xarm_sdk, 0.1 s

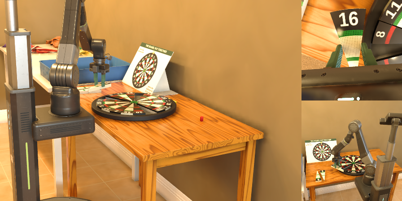R 355 286 92, 0 0 -100, 52 -86 0, 40. Base. Camera -535 -2010 700, 45 85 -28, 88 -47 2
arm.set_servo_cartesian([355.4, 285.9, 92.2, -179.8, 0.0, 31.1])
arm.set_gripper_position(309)
base.move(0.0, 0.0, 0.0)

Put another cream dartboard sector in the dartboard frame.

arm.set_servo_cartesian([358.0, 272.6, 92.4, -180.1, 0.0, 40.4])
arm.set_gripper_position(232)
base.move(-0.2, 0.0, 0.0)
